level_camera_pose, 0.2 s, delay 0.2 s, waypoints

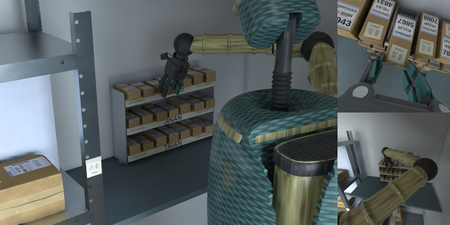R -4 584 1816, -27 89 37, 81 0 59, 53. Base. Camera 910, 0 35 94, 100 1 0
R499646704473589537581500559053 B500500500

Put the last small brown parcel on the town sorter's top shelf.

R497647707473589537581500559043
